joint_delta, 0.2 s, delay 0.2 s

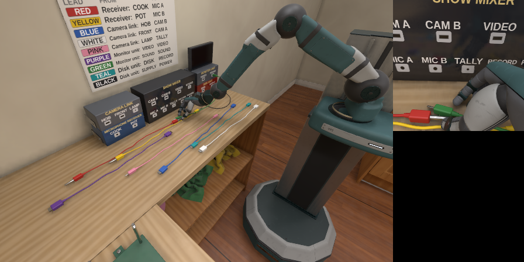R joints 69 52 96 -20 53, 337 -629 16, 59 -20 -78, -33 -95 0, 13, tips 15 27 125, 15 67 126, 6 44 74. Torso joints 650. Base. Camera 880 -37 540, -59 -53 -62, -67 75 0

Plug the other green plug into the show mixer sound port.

R493509483503500501t500500499i500500500m500500499 B500500500
